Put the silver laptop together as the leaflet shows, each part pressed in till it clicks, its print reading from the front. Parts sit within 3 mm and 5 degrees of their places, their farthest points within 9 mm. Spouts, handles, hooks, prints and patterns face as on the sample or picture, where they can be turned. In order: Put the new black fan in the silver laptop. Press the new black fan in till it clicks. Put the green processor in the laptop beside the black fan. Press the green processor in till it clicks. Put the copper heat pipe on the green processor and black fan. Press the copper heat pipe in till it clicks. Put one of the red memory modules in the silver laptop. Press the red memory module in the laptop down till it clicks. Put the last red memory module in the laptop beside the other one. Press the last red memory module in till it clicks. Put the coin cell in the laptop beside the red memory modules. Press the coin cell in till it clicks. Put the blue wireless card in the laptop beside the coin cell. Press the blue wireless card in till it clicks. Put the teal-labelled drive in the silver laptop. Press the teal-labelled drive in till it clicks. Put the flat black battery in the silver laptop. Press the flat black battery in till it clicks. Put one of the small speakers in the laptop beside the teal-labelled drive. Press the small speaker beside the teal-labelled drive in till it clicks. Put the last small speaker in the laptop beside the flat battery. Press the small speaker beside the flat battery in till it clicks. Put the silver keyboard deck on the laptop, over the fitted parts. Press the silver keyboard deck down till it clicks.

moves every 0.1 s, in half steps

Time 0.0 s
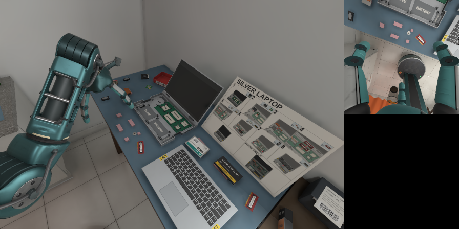C546 R454594356505599513543510410148t500416653i573542653m427542653e439574281

hold
R506504479504500498500t500506500i495497500m505497500
R515510446509500494500t500512500i490494500m510494500
R523516412512500491500i490494500m510494500
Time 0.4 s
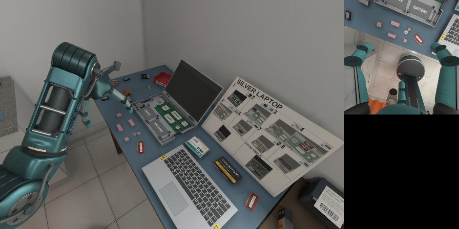C546 R456596350508598517543513411134t500424653i565538653m435538653e438578276

R528516393516500489500t500509500i491495500m509495500
R532518381518500486500t500506500i491495500m509495500
R531520378518500486500t500505500i491495500m509495500
R530520380516500485500t500505500i491495500m509495500
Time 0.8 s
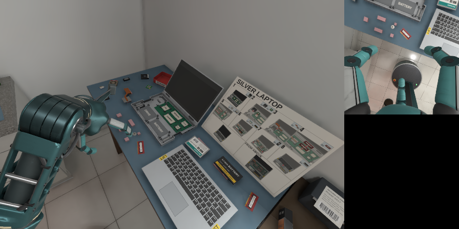C546 R463599325517594530545520413113t500433653i555532653m445532653e432588253

R529520382515502484500t500507500i491495500m509495500
R527518390512504487500t500508500i491495500m509495500
R522516407508504489500t500508500i490494500m510494500
R516512439506502492500t500508500i491495500m509495500
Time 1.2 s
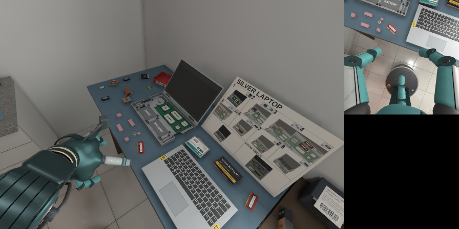C546 R468603304526589538545524414090t500442653i544526653m456526653e419591233

R508506473t500508500i496498500m504498500
Rt500508500i497498500m503498500
Rt500508500
Rt500504500
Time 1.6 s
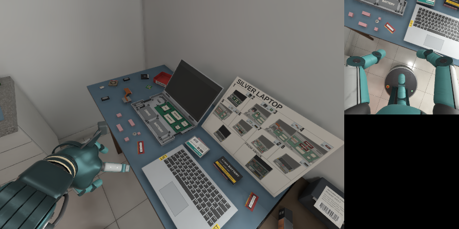C546 R469603303527588539545524414078t500452653i540523653m460523653e417591231

Rt500501499i498499499m502499499
Rt500504499i493496499m507496499 B500500501
Rt500502500i499500500m501500500 B503500506
Ri501501500m499501500 B507500515
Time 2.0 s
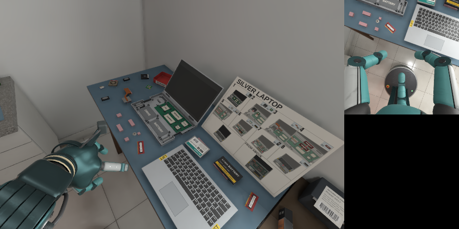C546 R468603303527588539546524414071t500454652i537521652m463521652e417591231

B512500526
R502502504 B516501537
B520501546
B524501554
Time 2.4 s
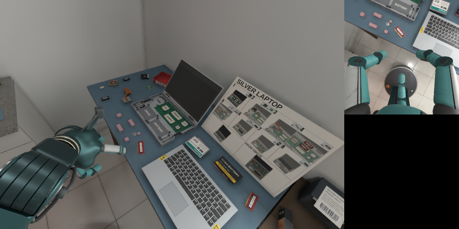C546 R463603315522588541555524420075t500454653i539523652m461523652e420591237

R499500502 B527502561
B530502569
B532502574
B535503577
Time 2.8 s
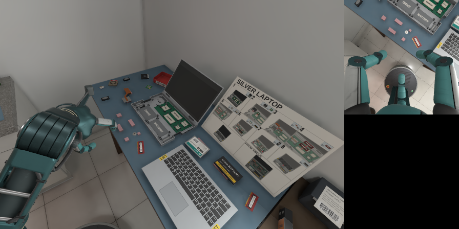C546 R451603335513588545570524433075t500454653i540523652m460523652e424591249

B536503582
B537503582
R497500500 B537503582
R497500500 B537503582
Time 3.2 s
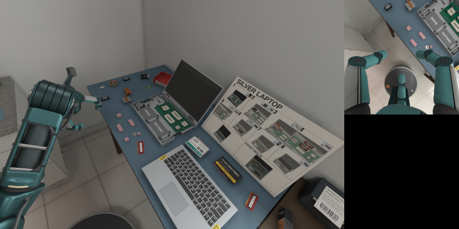C546 R431603355502588547584524452075t500454653i540523652m460523652e426591264

B535503580
B533503576
B531502571
B529502564
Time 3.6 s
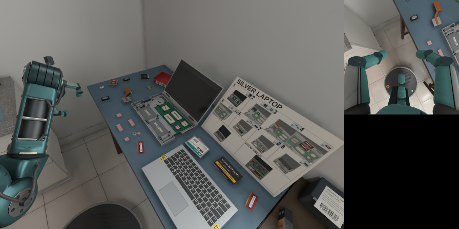C546 R410603368492588546593524471075t500454653i540523652m460523652e424591279

B526502557
R501500498 B523502550
B518501540
B514501531
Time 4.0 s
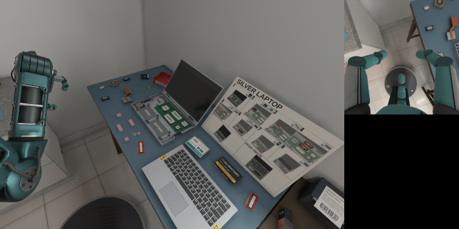C546 R395603374486588544596523484075t500454653i540523652m460523652e422591289

B509501522
R502498497 B505501513
B503501501
R503498500 B508501489
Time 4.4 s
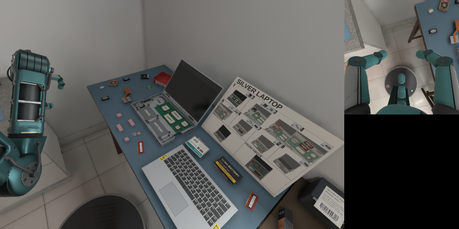C546 R392603375484588544596524487075t500454653i540523652m460523652e421591291

B516500475
B524500460
B531499446
B538498435
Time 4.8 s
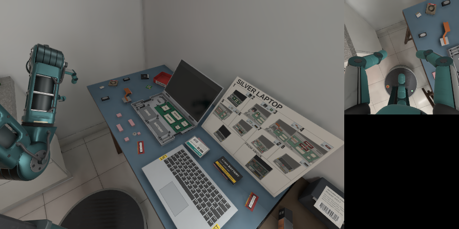C546 R402603388489588546594524476075t500454653i540523652m460523652e421591300

R503502502 B543497426
B547497421
B549496417
R502500501 B551496415
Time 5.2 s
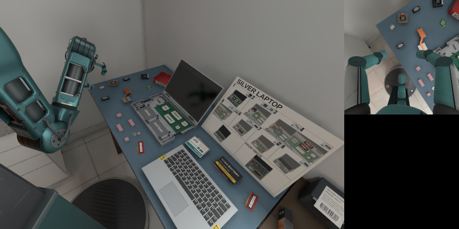C546 R426603410499588547587524456075t500454653i540523652m460523652e425591319

R502500501500502500500 B551495415
B549496419
R501500498500500500500 B545496426
B541496434
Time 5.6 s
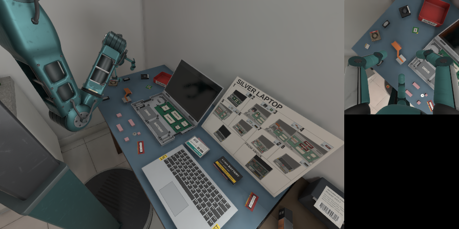C546 R455603426510588545575523438075t500454653i540523652m460523652e434591338

R500498497 B536497443
B529498456
B521498468
R497498498 B513498480
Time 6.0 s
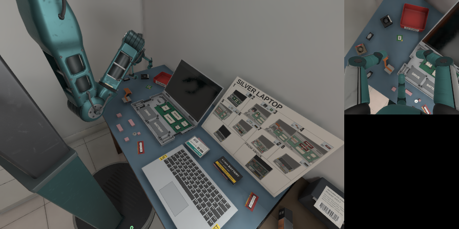C546 R473603432516589544566524429075t500454653i540523652m460523652e441591349

B506499493
R495498496
hold
hold
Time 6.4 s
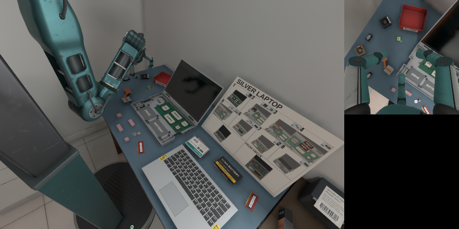C546 R473603432516588544566524429075t500454653i540523652m460523652e442591350

hold
hold
hold
hold
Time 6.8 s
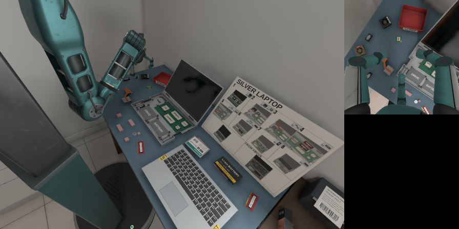C546 R473603433516588544566524429075t500454653i540523652m460523652e442591350

R499502504 B500500500
R500516527496500499500
R502532557491500498500
R502544584488500496500
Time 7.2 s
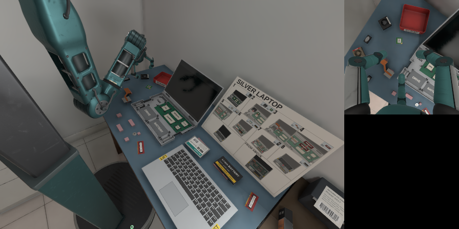C546 R473608440517590540566520428075t500454653i540523652m460523652e445591354

R501554598486502495500
R501558606484502495500
R501560608481502496500
R500560610479504494500
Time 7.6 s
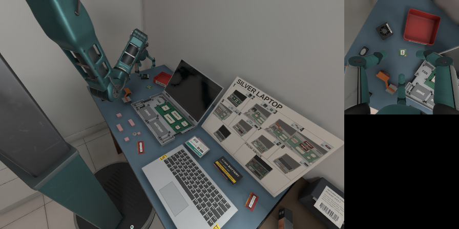C546 R474620462521594527565508425075t500454653i540523652m460523652e452589371

R500562610478504493500
R499558602478504496500
R499554592480504497500
R498550579482504497500
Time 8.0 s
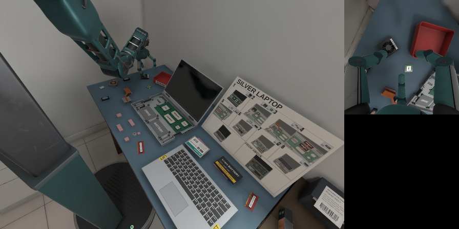C546 R474632482524596511563493423075t500454653i540523652m460523652e455579395

R500544567485502496500
R498536546490502497500
R499528522
R500520503
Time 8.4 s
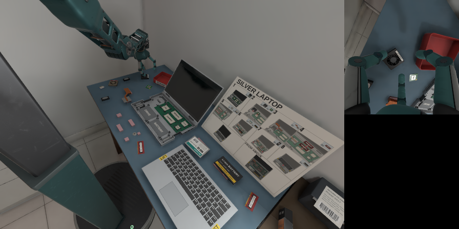C546 R474640490526596504562486423075t500454653i540523652m460523652e456568410

R501512498
R501506498
hold
hold
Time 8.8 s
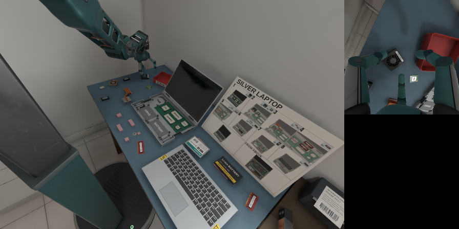C546 R474641490526596504562487422075t500454653i540523652m460523652e457568411

R503514502
R506524502500502503500
R504528501
R502524501
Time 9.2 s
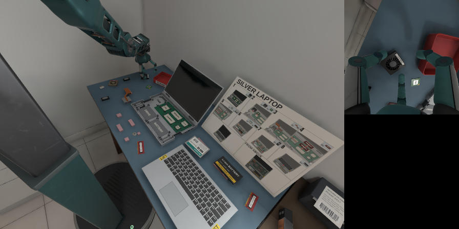C546 R475645490525597504561488422075t500454653i540523652m460523652e458566413

R500518500
R500510500
hold
hold
hold
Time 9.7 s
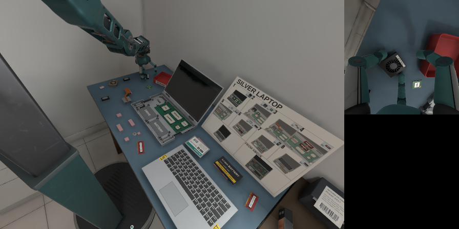C546 R475647490525597504561488422075t500454653i540523652m460523652e458564414

R496502499t500506500i495497500m505497500
R493502500t500511500i490494500m510494500
R494502498t500512500i490494500m510494500
Rt500513500i490494500m510494500
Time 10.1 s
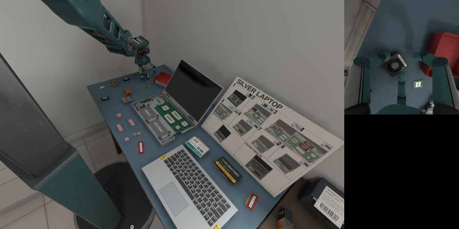C546 R474647490525597504561488422057t500463653i531518652m467519653e457564414

Rt500502500i499500500m501499500
Rt500504498i497499499m506497498
Rt500507497i495497497m511494496
Rt500510497i492495497m513493496
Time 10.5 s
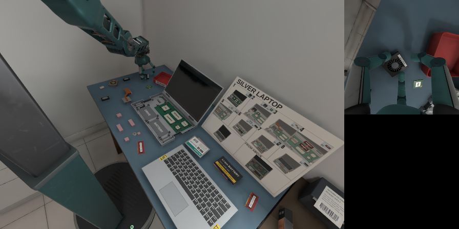C546 R474647490525597504561488422052t500464653i526515651m468519652e457564414

hold
R500494500
R500486500t500507498i501501501m509495498
R502474501
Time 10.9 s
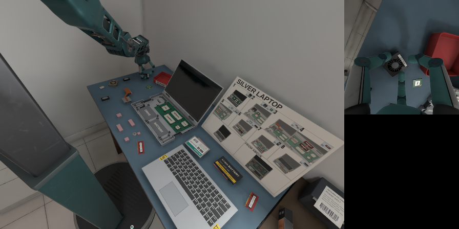C546 R474646490525597504561488422049t500464653i522513650m468519652e457565413

R503464500500498497500
R508462499499486492500
R517464498496472485500
R526470495497460478500
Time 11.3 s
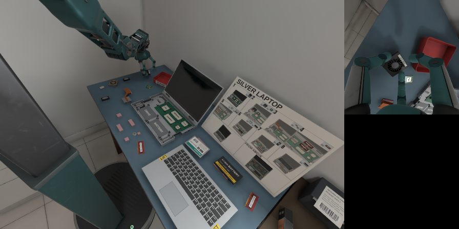C546 R476638490531595507570482431050t500464653i523513651m468519653e457568410

R534474495496450472500
R539476492492440467500
R540478490492434464500
R541482488492430461500
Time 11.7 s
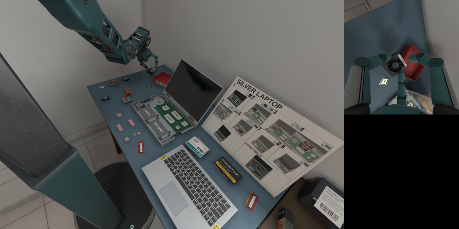C546 R485633488548585521586460468050t500464653i523513651m468519653e457571407

R542484487492428461500
R541488486492428461500
R536494485490428463500
R532496484489426464500
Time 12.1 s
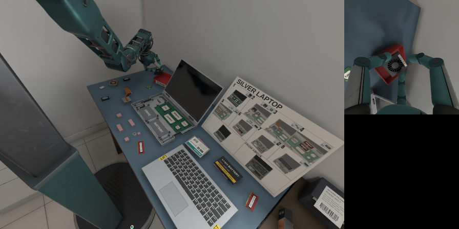C546 R493630485553573543576437515050t500464653i523513651m468519653e458575401

R529498482490426467500
R525502476490426470500
R522502471492424471500
R515502466494422475500
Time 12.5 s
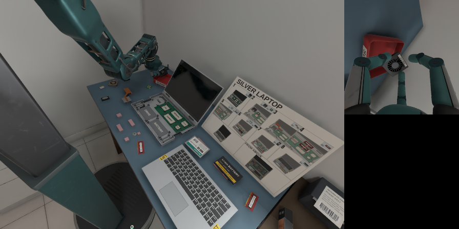C546 R498630481538567564542426552050t500464653i523514651m468519653e459580393

R510504463493422480500
R505504456493420482500m510496498
R502504451494420485500m510496498
R496502445494418491500m510496498
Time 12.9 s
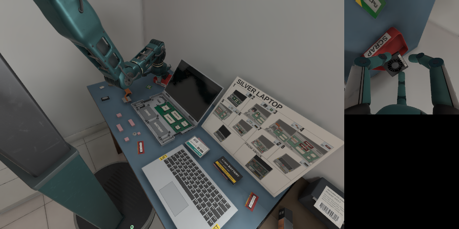C546 R498631471506567574497426567050t500464652i523514651m468519653e461583384

R492502441493418492500t500506499m510496497
R487500438492420494500m510496497
R481500436488422493500m510496497
R479498432483426492500t500507498m509497498
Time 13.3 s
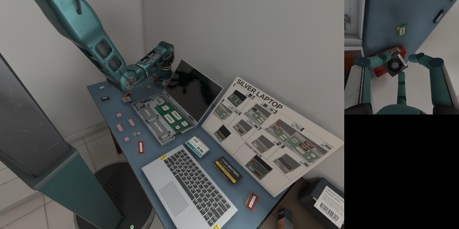C546 R494631458469573561457432559050t500464653i523514651m468518652e464584380

R477500428477430490500m509497498
R487506420470438487500m509497498
R500514417464446481500m509497498
R507524418458454473500m509496497
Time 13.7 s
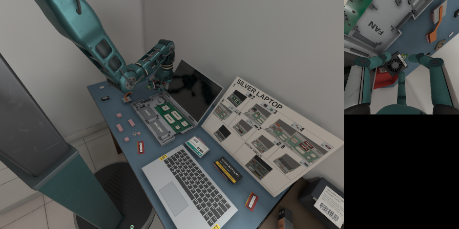C546 R492634440459587527427451548050t500464653i523514651m468519653e465584380

R509530422454460468500m510496497
R510532433455468466500m510496497
R508532446461478468500m509497498
R504528468476488482500m509497498
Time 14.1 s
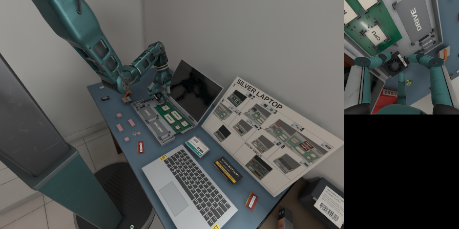C546 R494641426477597492411482542050t500464653i523514651m468519652e460585380

R501524488m509497498
R503516500m510497498
R502510501500500500500m510497498
Rm510497498
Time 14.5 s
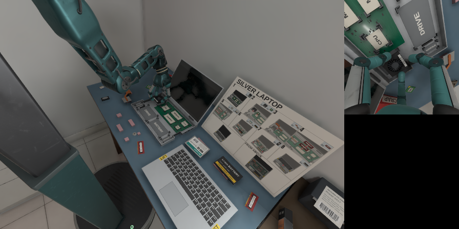C546 R494644425478597490410484541050t500464653i523514651m468519653e459585380

R499502502m510496497
R499500502501500498500m510496497
Rm510497497
Rm510497498
Rm510497498
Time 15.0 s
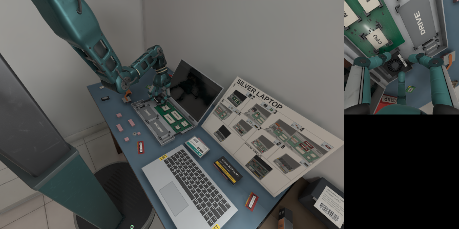C546 R494644425479597491410484541050t500464653i523514651m468519652e459585380

R498504499m510497498
R497506498503500500500m510497498
R497506498m510497497
R500504497m510497497
